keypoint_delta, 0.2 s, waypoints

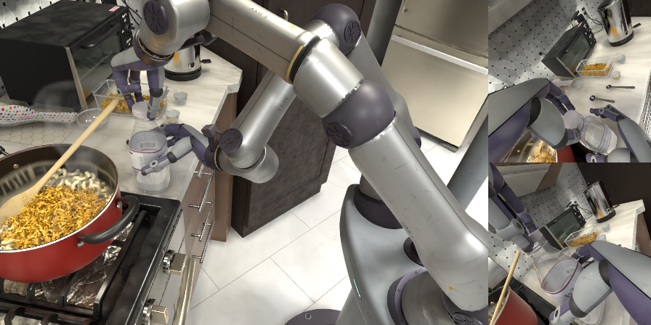R -179 490 616, -93 35 -13, -14 -1 99, 98, tips 16 -6 137, 28 108 138, 6 109 138, -17 108 134. L -177 375 615, -6 100 0, 73 4 -68, 33, tips 15 -26 137, 25 -75 137, 6 -75 138, -11 -27 70. Camera 579, 4 64 77, 100 -6 0

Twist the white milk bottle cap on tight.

R500501486482500527513500530t500500500i500500500m500500500r500500500 L499505501492499508515501488t503471491i500513496m500513495r500500501
